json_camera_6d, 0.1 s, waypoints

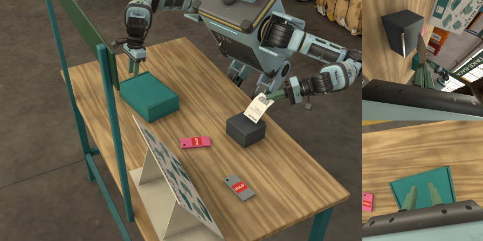R -204 -206 1795, -13 82 56, -55 -53 65, 30. L 348 -89 1664, -94 27 21, -34 -56 -76, 0. Base. Camera 1172, -3 -77 -64
{"right": {"position": [-0.204, -0.206, 1.795], "rotation": [-0.826, 0.224, -0.516, -0.549, -0.525, 0.650], "gripper": 0.030}, "left": {"position": [0.348, -0.089, 1.664], "rotation": [0.087, 0.780, -0.619, -0.336, -0.562, -0.756], "gripper": 0.000}, "base": [0.000, 0.000, 0.000]}

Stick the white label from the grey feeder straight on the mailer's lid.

{"right": {"position": [-0.205, -0.206, 1.795], "rotation": [-0.826, 0.224, -0.517, -0.549, -0.525, 0.650], "gripper": 0.030}, "left": {"position": [0.299, -0.132, 1.657], "rotation": [0.108, 0.810, -0.576, -0.414, -0.490, -0.767], "gripper": 0.000}, "base": [0.000, 0.000, 0.000]}
